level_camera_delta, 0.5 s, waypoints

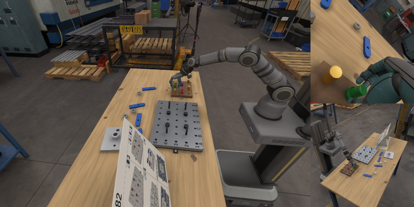R 141 586 961, 0 100 0, -96 0 30, 27, tips 13 20 104, 18 59 106, 3 59 105. Base. Camera 633, -1 61 79, 100 1 0

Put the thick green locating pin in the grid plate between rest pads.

R498500498500500500482t500508500i500487500m500490500 B500500500
